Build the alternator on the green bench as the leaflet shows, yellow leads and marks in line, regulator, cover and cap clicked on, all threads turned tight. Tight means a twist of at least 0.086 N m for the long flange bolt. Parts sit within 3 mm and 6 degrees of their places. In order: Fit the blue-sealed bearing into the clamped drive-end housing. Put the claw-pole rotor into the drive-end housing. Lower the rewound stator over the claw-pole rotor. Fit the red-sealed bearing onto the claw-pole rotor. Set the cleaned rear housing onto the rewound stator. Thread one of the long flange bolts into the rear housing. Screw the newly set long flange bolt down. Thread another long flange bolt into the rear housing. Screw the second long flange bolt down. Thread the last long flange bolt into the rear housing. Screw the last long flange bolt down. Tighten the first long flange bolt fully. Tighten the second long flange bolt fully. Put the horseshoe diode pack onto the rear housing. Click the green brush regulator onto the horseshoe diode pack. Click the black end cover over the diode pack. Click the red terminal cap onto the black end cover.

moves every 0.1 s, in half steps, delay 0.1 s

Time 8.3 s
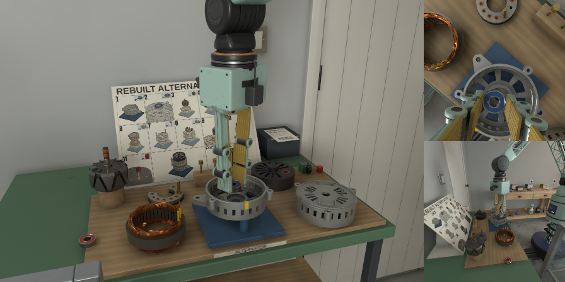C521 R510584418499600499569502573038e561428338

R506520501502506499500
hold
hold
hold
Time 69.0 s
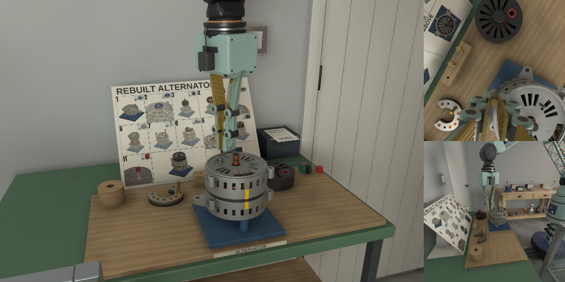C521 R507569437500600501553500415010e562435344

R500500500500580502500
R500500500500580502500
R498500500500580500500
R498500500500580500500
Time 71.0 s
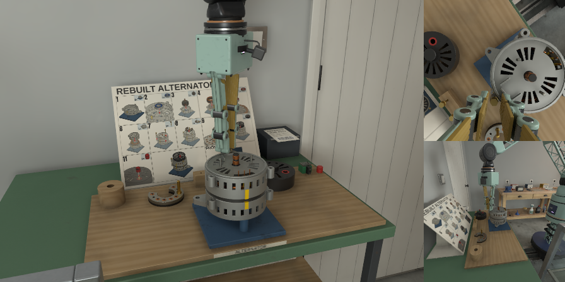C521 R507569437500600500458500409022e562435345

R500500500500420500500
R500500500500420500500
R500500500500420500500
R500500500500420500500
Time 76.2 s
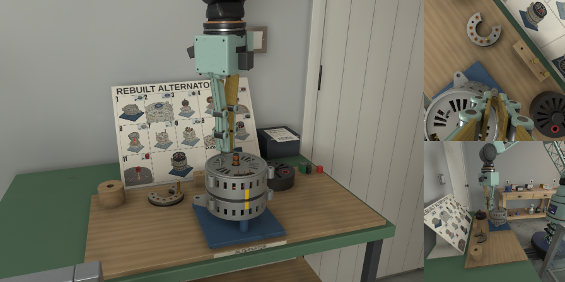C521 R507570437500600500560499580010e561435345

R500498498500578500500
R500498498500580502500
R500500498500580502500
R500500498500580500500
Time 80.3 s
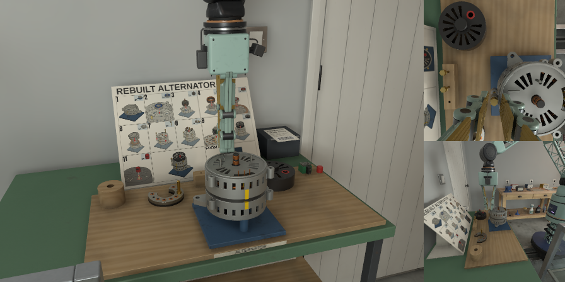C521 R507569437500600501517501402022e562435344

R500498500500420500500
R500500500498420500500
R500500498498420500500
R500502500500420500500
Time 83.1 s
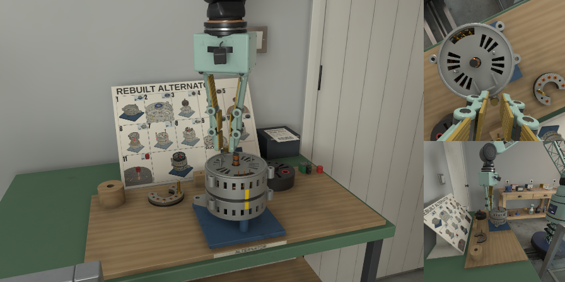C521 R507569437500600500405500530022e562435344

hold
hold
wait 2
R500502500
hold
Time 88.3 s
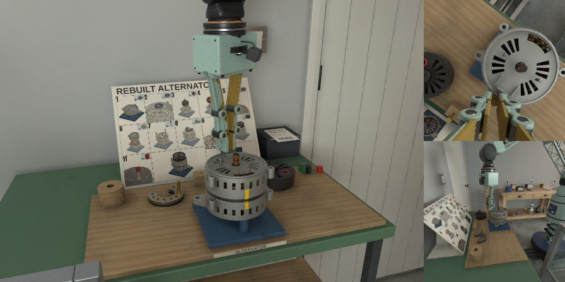C521 R507570437501600500427501432010e561436345

hold
R498500500500500500515
hold
hold
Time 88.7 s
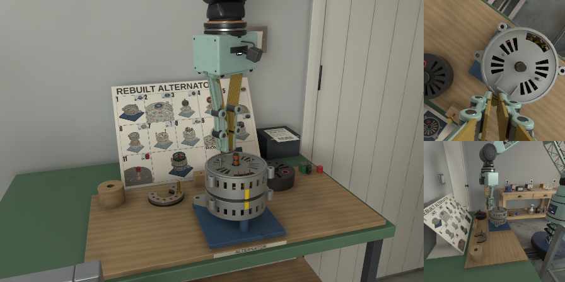C521 R507570437500600500426500433010e562436345

R500500500
hold
hold
R500496500500498500500
R500486500500492500500
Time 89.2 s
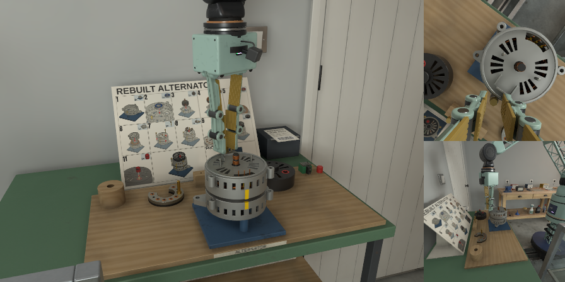C521 R507569437500600500426500432026e562436345

R500476502500480500500
R499472504500456500500
R498474510500434500500
R496480518500424500500
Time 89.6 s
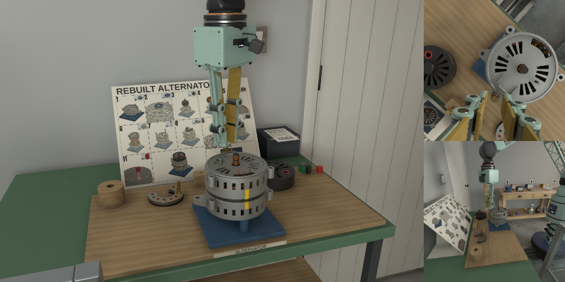C521 R507565437500600500440500420026e562434344

R494488523500422500500
R494496527500422500500
R493500529500422500500
R495506532500422500500
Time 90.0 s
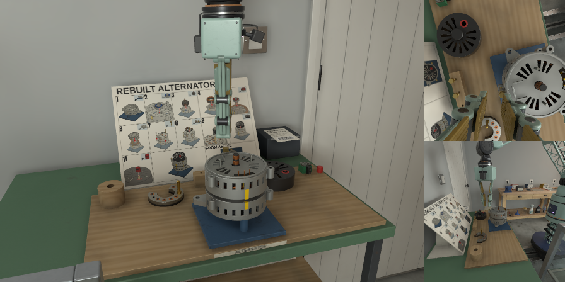C521 R506562442500600500495500400026e562437346

R493512531500422500500
R494514527500422500500
R494514527502422500500
R495516528502422500500
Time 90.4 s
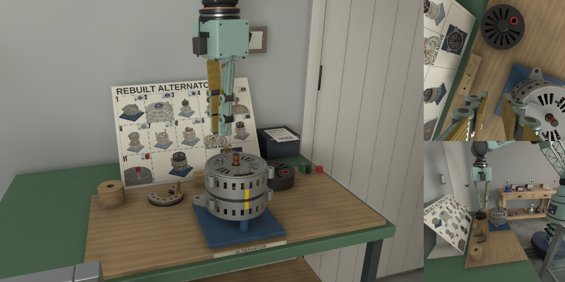C521 R504563448500600499553499415026e560445351

R495518528502422500500
R494520525502422500500
R494518523502422500500
R494518525502422500500
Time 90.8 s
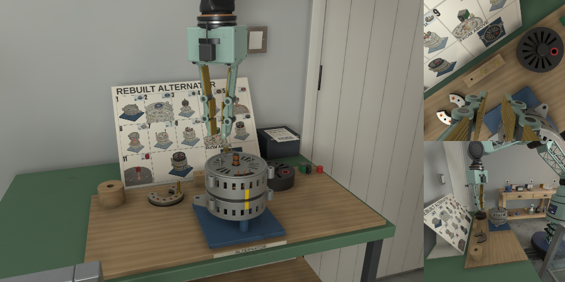C521 R503567454500600500592499461026e559453355

R494520525500422500500
R494524523500422500500
R495524521501422502500
R497524520501422502500
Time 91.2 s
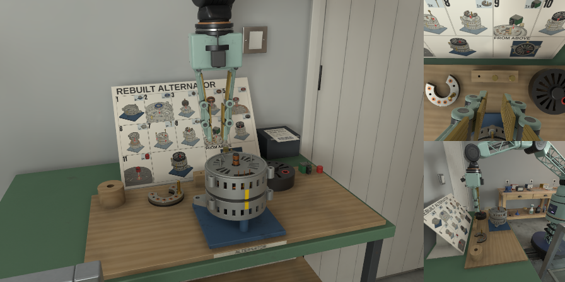C521 R502571459501600499598499520026e558462359

R497522520502422500500
R495526519500422500500
R494526515500426500500
R497526514502432500500
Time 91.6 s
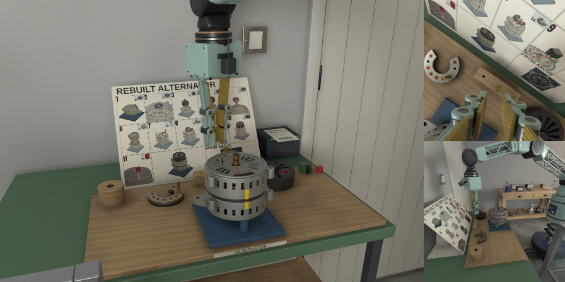C521 R501576464500600499569500572026e557471363

R496522507502442500500
R499516504502458500500
R500512502500474500500
R500504500500488500500
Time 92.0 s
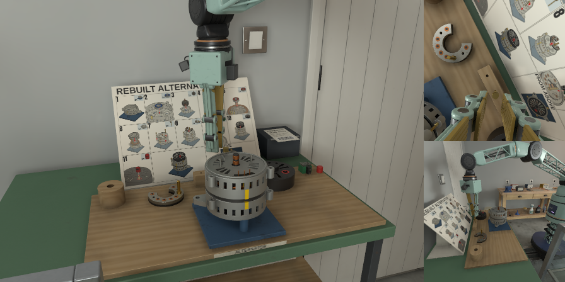C521 R501581466501600500531500595026e556475364

hold
hold
hold
R500510502501502502500
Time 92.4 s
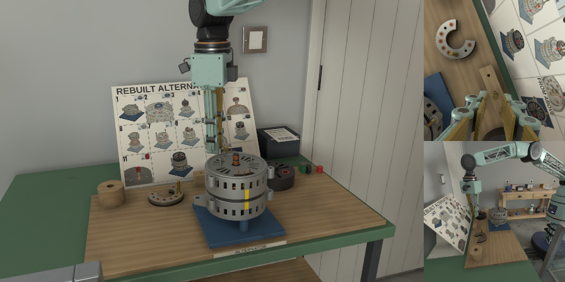C521 R501582466501600500526500597026e556476364

R499520504
R500526502
R500528502500502500500
R500524500
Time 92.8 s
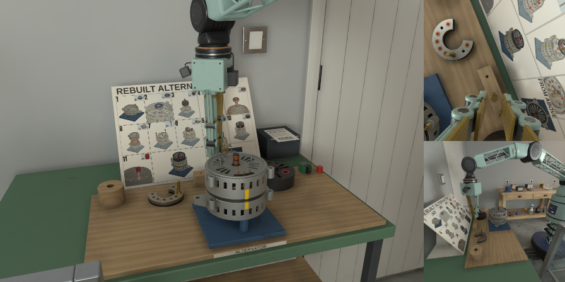C521 R500586466500600500527500596026e556477365

R500520500
R500512500
hold
R500500500
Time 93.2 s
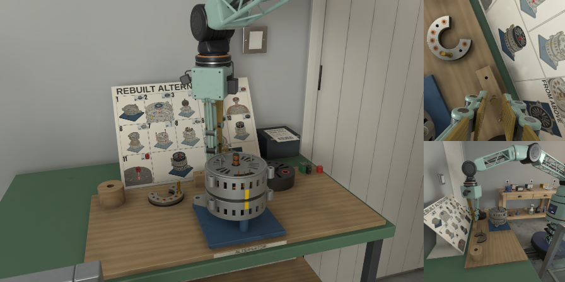C521 R500590466500600500528500596026e556479365

hold
R500500500500500500474
hold
hold
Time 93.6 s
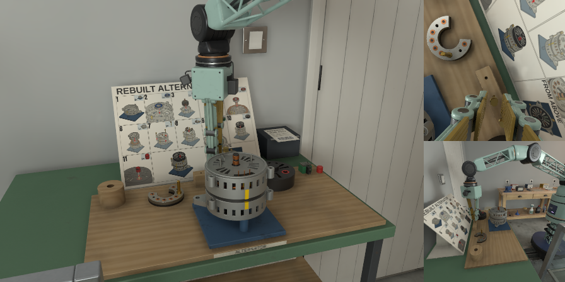C521 R500590466500600500528500596026e556479365

hold
hold
hold
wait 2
R500484500
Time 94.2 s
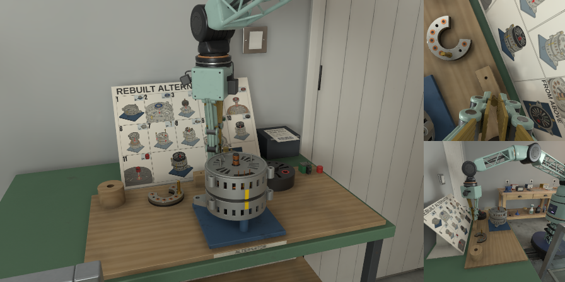C521 R500590466500600500528500596010e556479365

R500466500
R500446500500494500500
R499436496500486500500
R500422484498460500500
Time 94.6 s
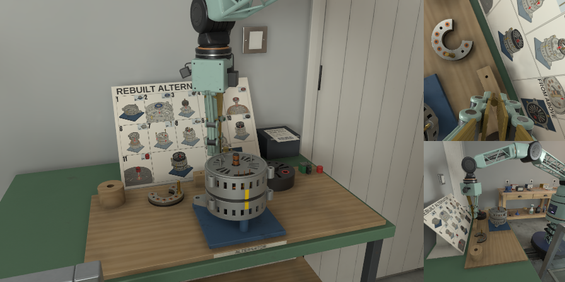C521 R500583466499600501526499597010e556475364

R499414469498434500500
R497414450499420498500
R497422436499418498500
R498432423499418498500
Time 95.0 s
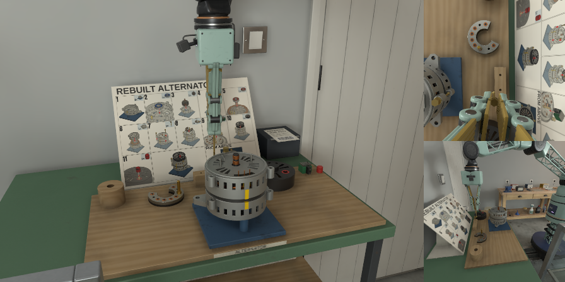C521 R500566460499600501482499598010e558460358

R499438418498418500500
R498446411496418499500
R497452409497418497500
R497460407497418497500
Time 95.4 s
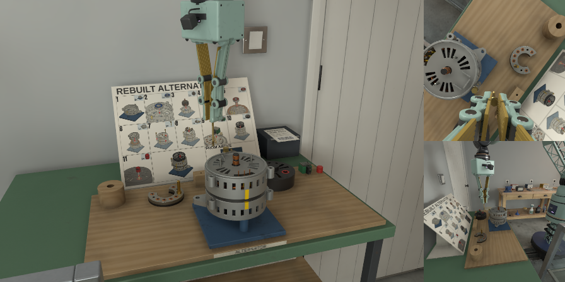C521 R499552442499600502427498568010e560436344

R496466403495418497500
R496478403495418497500
R496492404495420497500
R497510417496428499500
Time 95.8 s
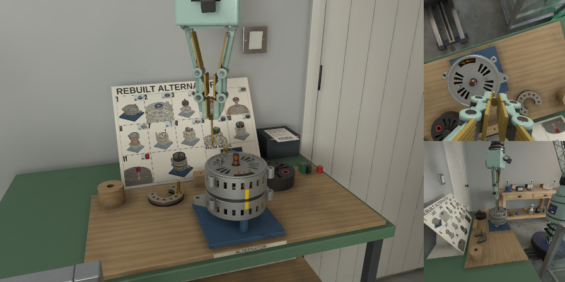C521 R499545421500600502401499511010e562418329

R497526436496440499500
R499536463496454499500
R500534484496468499500
R501520496496484499500
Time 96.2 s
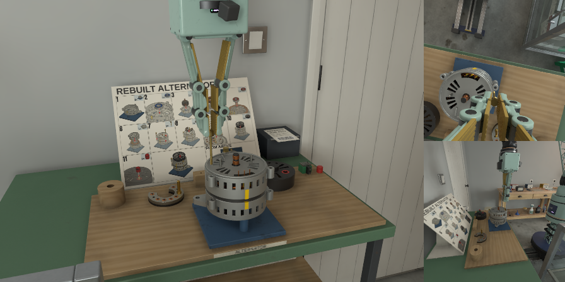C521 R498550406500600501406501465010e561412321

hold
hold
R500512500501500502500
R500526498501500504500
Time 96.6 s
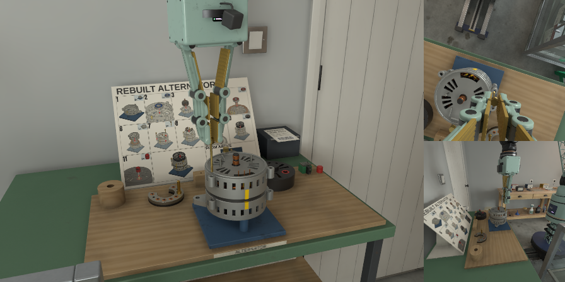C521 R498552406501600499409500458010e560414322

R502536499
R502540500
R500542502
R500542500
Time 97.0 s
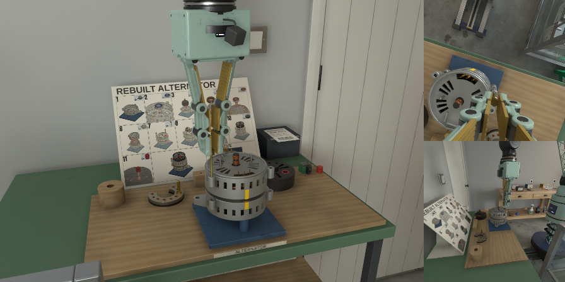C521 R498559405499600500409499458010e560415324

R500534500
R500526500
R500520500
R500516500
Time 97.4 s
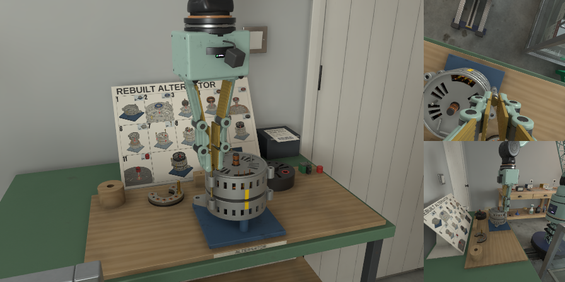C521 R498567406499600500409499458010e558418326

R500510500
hold
hold
R500502500500534500500
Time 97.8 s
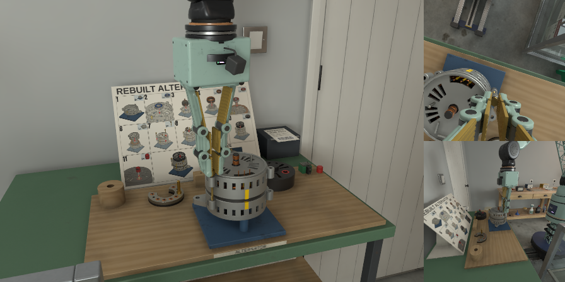C521 R498569406499600500409499458010e558419327

R500502500498568500500
R500502500498578500500
R500502500498578500500
R500502500500578500500
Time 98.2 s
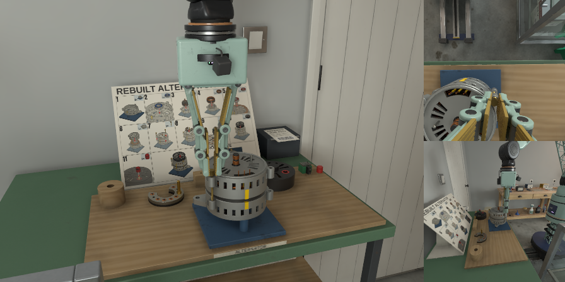C521 R498569406499600499400499497010e558419327

R500502500500578500500
R500502500498578500500
R500502500498578500500
R500502500498578500500
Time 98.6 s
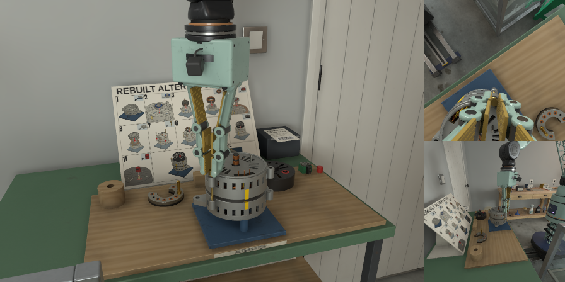C521 R498569406499600500416499554010e558419327

R500502500500578500500
R500502500498578500500
R500502500498578500500
R500502500498578500500
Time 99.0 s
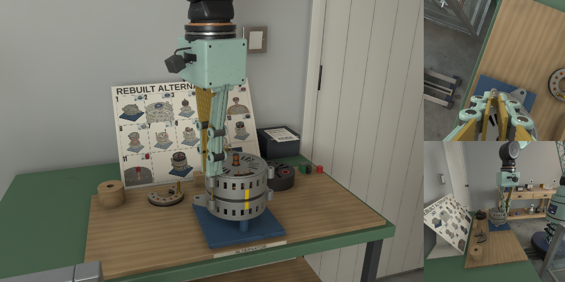C521 R498569406499600500462500592010e558419327

R500502498500578500500
R500502498498578500500
R500502500498578501500
R500502500498578501500
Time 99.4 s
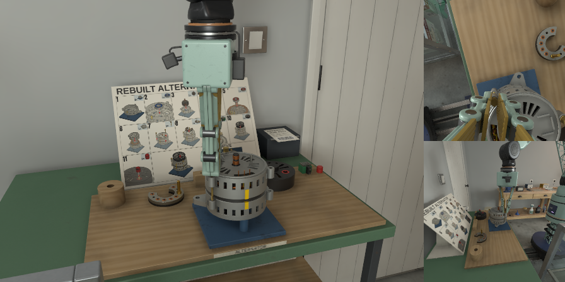C521 R498569406499600500521500598010e558419327

R500502498498578500500
R500502498498576500500
R500502498498576500500
R500502498498578500500
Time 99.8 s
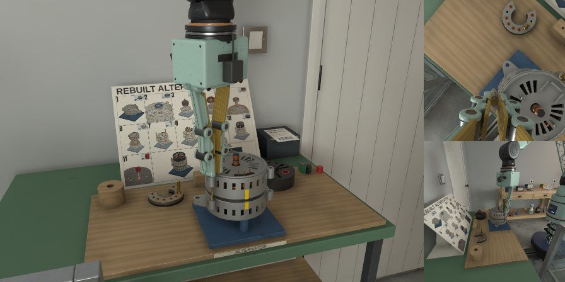C521 R498569406499600500573501569010e558419327

R500502498498578500500
R500500498498578500500
R500502498496578499500
R500502498498578501500
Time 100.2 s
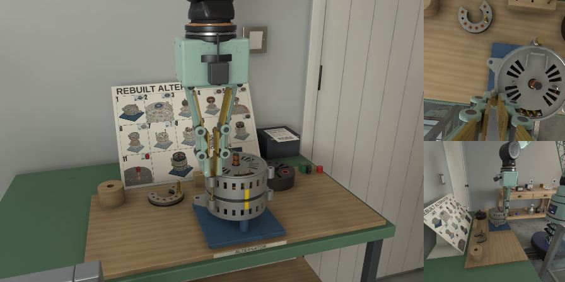C521 R498569406499600501599501515010e558419327

R500502498498578501500
R500500498498578500500
R499500498498578500500
R499500498498578500500
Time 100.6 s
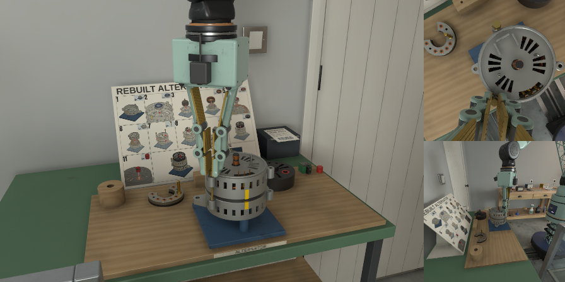C521 R498569406499600500590501456010e558419327

R499500498498576500500
R500500500498576500500
R500500498498578501500
R498500500498578501500
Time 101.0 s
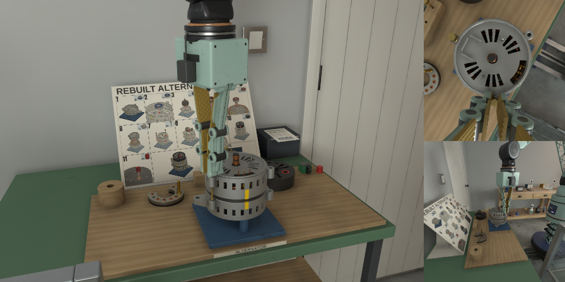C521 R498569406499600500550501413010e558419327

R499500498498578500500
R499500498498578500500
R498500500498578500500
R498500500498578500500
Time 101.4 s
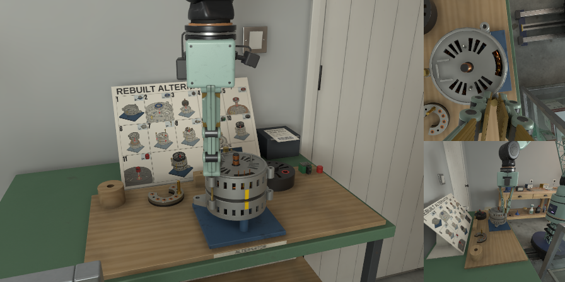C521 R498569406499600500491500400010e558419327

R498500500498578500500
R500500500500572502500
R498500500500544500500
R498500500500514500500
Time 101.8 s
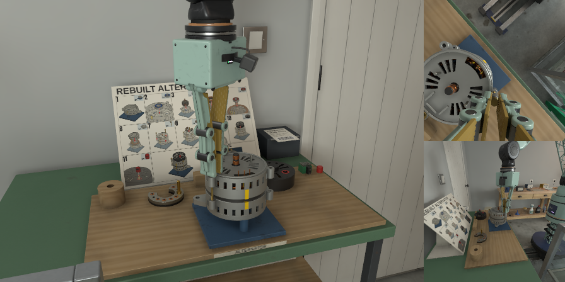C521 R498569406499600500437499422010e558419327

hold
hold
R498500500500500500511
hold
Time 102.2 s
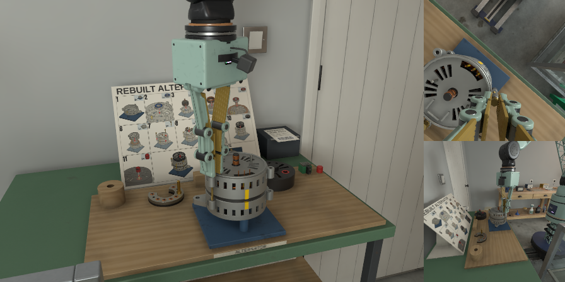C521 R498569406499600500432499426010e558419327

hold
hold
hold
R502500500
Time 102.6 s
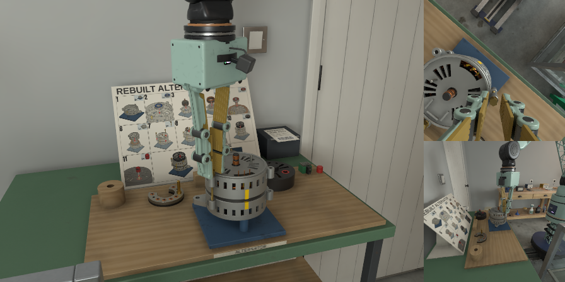C521 R498569405499600500432499426022e558419327

R502500500500480500500
R500500500500448500500
R500500500500426500500
R500500500500420500500
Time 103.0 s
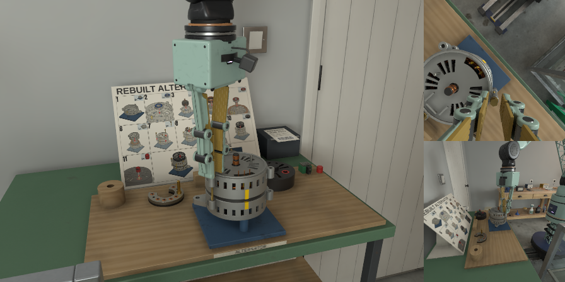C521 R498569406499600500447499415022e558419327

R500498500502420500500
R500498500501420502500
R500498500500420500500
R502500500500420500500
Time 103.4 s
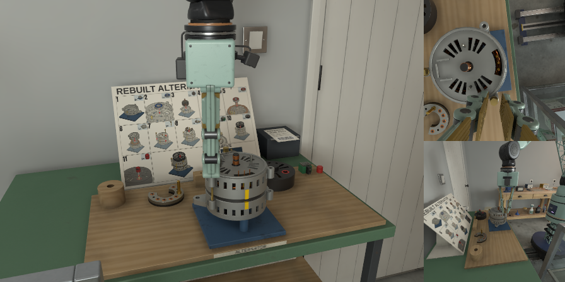C521 R498569405498600500506500400022e558419327

R500500500502420500500
R502498500502420500500
R498500500500420500500
R500502500500420500500
